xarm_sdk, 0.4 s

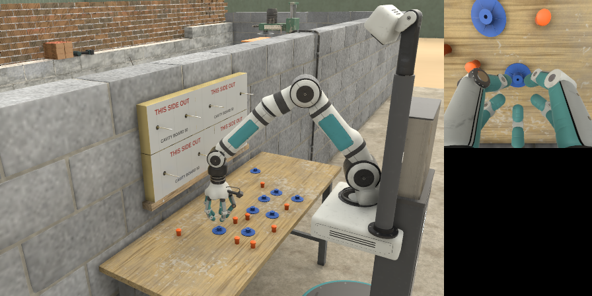R 552 187 75, 0 0 -100, 81 59 0, 41, tips 0 -29 146, 27 -9 146, 17 23 146, -17 23 147, -27 -9 147. Base. Camera -205 1345 882, 50 -79 -35, -85 -53 -2
arm.set_servo_cartesian([551.8, 187.5, 75.3, 179.8, 0.0, 126.0])
arm.set_gripper_position(221)
arm.move_thumb(0.0, -28.8, 146.4)
arm.move_index(27.2, -9.2, 146.2)
arm.move_middle(16.8, 22.9, 146.3)
arm.move_ring(-16.9, 23.1, 146.5)
arm.move_little(-26.9, -8.9, 146.7)
base.move(0.0, 0.0, 0.0)

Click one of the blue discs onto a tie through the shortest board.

arm.set_servo_cartesian([552.1, 187.1, 62.3, 179.9, 0.0, 126.0])
arm.set_gripper_position(208)
arm.move_thumb(0.0, -26.8, 146.4)
arm.move_index(25.2, -8.2, 146.2)
arm.move_middle(15.8, 20.9, 146.3)
arm.move_ring(-14.9, 21.1, 146.5)
arm.move_little(-23.9, -7.9, 146.7)
